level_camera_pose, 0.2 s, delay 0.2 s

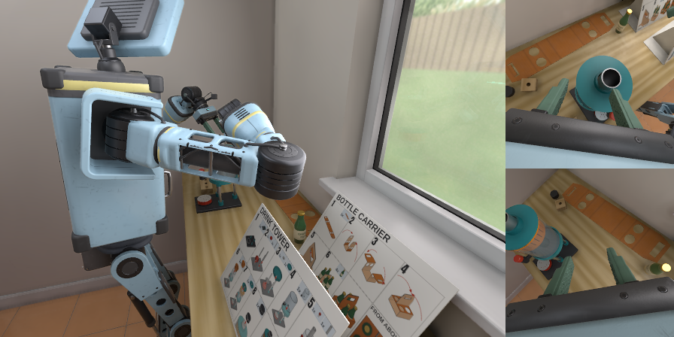R -17 315 892, 21 77 61, 94 1 -34, 54. L -160 311 1136, 56 77 -31, -49 0 -87, 66. Base. Camera 641, -1 40 92, 100 1 0
R496579473521577561594501466054 L460578534556577469451500413066 B500500500

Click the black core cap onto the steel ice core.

L471581554561578486478500402074
